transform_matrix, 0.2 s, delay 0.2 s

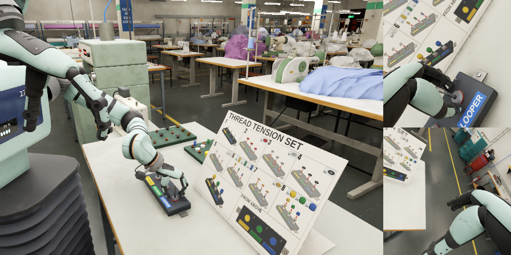R 467 -311 1225, 0 0 -100, 100 0 0, 81, tips 13 -10 103, 18 89 104, 3 90 105. L 503 88 840, 2 1 -100, -93 -37 -3, 27, tips 12 -19 105, 20 -59 106, 5 -59 106. Base. Camera 664 -575 1336, -14 92 -37, 99 15 -1
right matrix: -0.001 1.000 0.000 0.467 1.000 0.001 0.003 -0.311 0.003 0.000 -1.000 1.225; gripper: 0.081; thumb: 0.013 -0.010 0.103; index: 0.018 0.089 0.104; middle: 0.003 0.090 0.105
left matrix: 0.366 -0.930 0.024 0.503 -0.931 -0.366 0.010 0.088 0.000 -0.026 -1.000 0.840; gripper: 0.027; thumb: 0.012 -0.019 0.105; index: 0.020 -0.059 0.106; middle: 0.005 -0.059 0.106
base: 0.000 0.000 0.000

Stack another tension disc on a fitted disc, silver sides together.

left matrix: 0.382 -0.924 0.023 0.500 -0.924 -0.382 0.011 0.102 -0.001 -0.026 -1.000 0.887; gripper: 0.034; thumb: 0.013 -0.016 0.105; index: 0.020 -0.062 0.105; middle: 0.005 -0.062 0.105
